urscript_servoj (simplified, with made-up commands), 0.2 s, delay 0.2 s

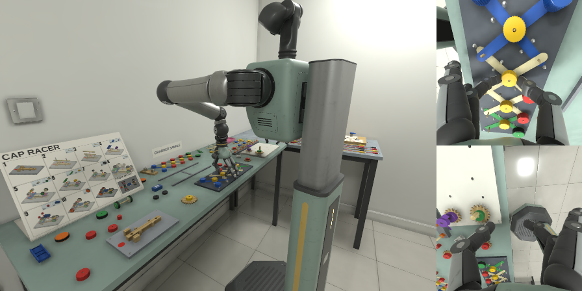R joints 115 90 -122 125 -83 -4 -67, 348 -445 112, 1 0 -100, -98 -20 -1, 51, tips 0 -35 145, 23 100 131, 0 33 147, -23 102 129. L joints 90 14 -114 116 -67 -9 23, 358 31 29, -4 -1 -100, 98 21 -4, 23, tips 0 21 143, 23 -87 141, 0 -20 146, -23 -77 145. Torso joints 746. Base. Camera -343 751 460, 69 -67 -27, -70 -71 -1
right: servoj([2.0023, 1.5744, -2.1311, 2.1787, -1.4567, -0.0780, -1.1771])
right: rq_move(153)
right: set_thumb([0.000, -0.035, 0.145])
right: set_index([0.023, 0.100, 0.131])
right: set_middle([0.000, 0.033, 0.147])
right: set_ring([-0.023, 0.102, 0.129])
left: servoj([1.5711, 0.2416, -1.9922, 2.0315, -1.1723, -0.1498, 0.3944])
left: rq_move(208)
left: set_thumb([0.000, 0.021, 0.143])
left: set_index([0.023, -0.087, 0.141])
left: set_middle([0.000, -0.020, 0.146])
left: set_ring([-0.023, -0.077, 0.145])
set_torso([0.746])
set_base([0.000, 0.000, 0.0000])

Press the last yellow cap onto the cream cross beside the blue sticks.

right: servoj([2.0019, 1.5736, -2.1315, 2.1782, -1.4560, -0.0781, -1.1769])
right: rq_move(151)
right: set_index([0.023, 0.103, 0.129])
right: set_middle([0.000, 0.033, 0.146])
right: set_ring([-0.023, 0.102, 0.130])
left: servoj([1.5683, 0.2424, -1.9948, 2.0283, -1.1702, -0.1529, 0.3899])
left: rq_move(203)
left: set_thumb([0.000, 0.023, 0.143])
left: set_middle([0.000, -0.021, 0.145])
left: set_ring([-0.023, -0.078, 0.145])
set_base([0.000, 0.000, -0.0004])
